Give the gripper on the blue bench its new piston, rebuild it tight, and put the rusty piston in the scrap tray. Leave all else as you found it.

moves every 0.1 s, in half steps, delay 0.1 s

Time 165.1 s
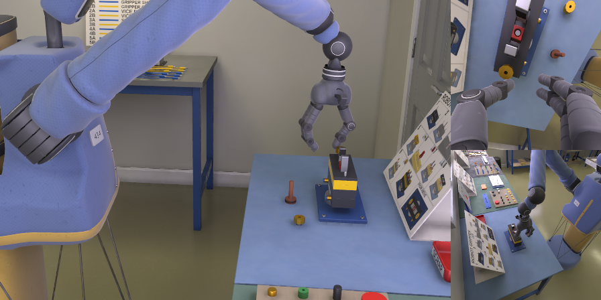C520 R569635633494600500401494485044t500467676i515533678m485533678e503514553

R524500481t500497501
R515500472
R506500463
R498500464e496498486
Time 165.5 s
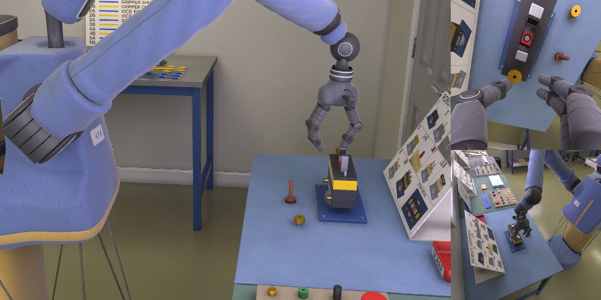C520 R574635631493600500402493484051t500459678i515533678m485533678e503514551

R494498466t500509498
R499498472t500511498
R515498490t500512498
R533498520t500510498
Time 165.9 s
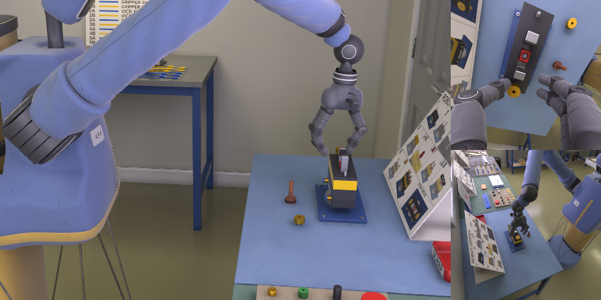C520 R575635623493600500401493485047t500463677i515533678m485533678e502514549

R524498550t500506499
R492500569t500499500
R460498557t500496501
R440496521
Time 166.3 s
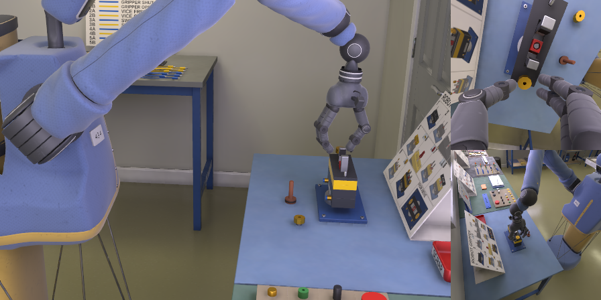C520 R577635634493600499401493485041t500469676i515533678m485533678e504515557

R449494494
R482496484
R511500487t500499500
R525502489
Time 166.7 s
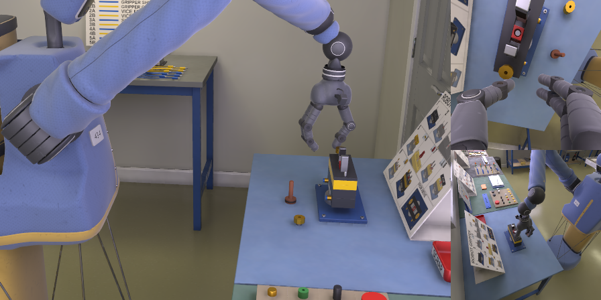C520 R569635633494600500401494485042t500468676i515533678m485533678e503514553

R524500481t500496501e505504506
R515500472
R504498465
R496500466
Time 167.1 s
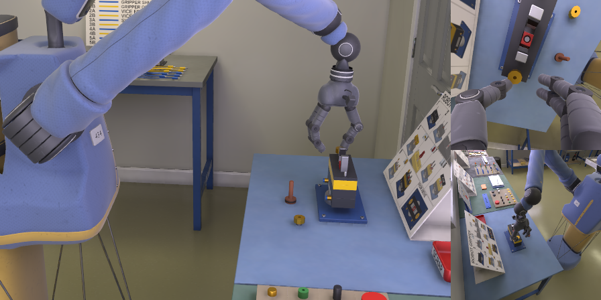C520 R574635630493600500401493484052t500458678i515533678m485533678e503514552

R495500470t500509499
R499498472t500512498
R513498494t500513498
R532498535t500510498
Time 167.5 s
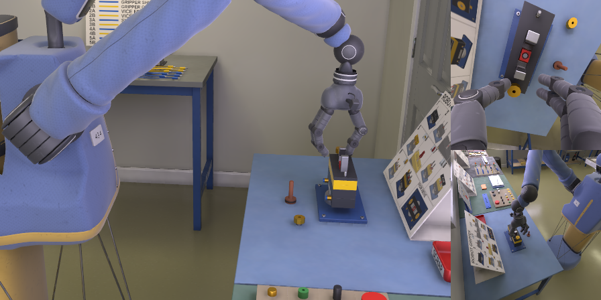C520 R574635624493600500401493485049t500461677i515533678m485533678e502514548

R534500550t500506499
R518500532t500503499
Rt500497501
Rt500495501
